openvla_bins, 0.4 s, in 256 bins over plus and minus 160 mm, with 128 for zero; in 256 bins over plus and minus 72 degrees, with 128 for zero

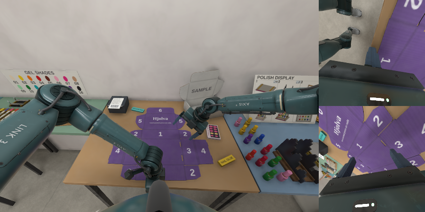R 121 122 633, -43 61 67, 72 68 -15, 100. L -24 330 526, 0 79 62, 0 -62 79, 0. Base. Head 0 40. Camera 1430, 0 -77 -64

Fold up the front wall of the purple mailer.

78 166 141 130 115 65 232 128 132 131 128 128 128 0 128 128 128 128 128
